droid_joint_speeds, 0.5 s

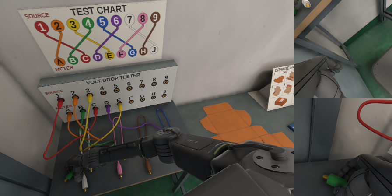R joints 41 2 -88 63 25 -21 58, 439 191 877, -14 43 -89, 83 54 14, 16, tips 13 26 104, 20 55 105, 5 54 104, -8 34 52, -17 33 47. L joints -52 5 0 114 0 -45 0, 123 223 792, -34 6 -94, -94 4 34, 81, tips 13 10 103, 18 -89 104, 3 -90 105, -11 -90 102, -24 -88 86. Torso joints 904. Base. Head -26 47. Camera 123 -33 1575, 61 -30 -73, -43 -90 0

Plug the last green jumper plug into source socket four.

[0.08, 0.08, 0.00, 0.25, -0.01, -0.17, 0.10, 0.99, 0.001, 0.010, -0.003, -0.001, -0.003, -0.001, -0.002, -0.005, -0.002, 0.000, 0.000, -0.005, -0.002, 0.001, -0.006, 0.00, 0.00, 0.00, 0.00, 0.00, 0.00, 0.00, 0.00, 0.000, 0.000, 0.000, 0.000, 0.000, 0.000, 0.000, 0.000, 0.000, 0.000, 0.000, 0.000, 0.000, 0.000, 0.000, -0.001, 0.000, 0.000, 0.000, 0.00, 0.00]
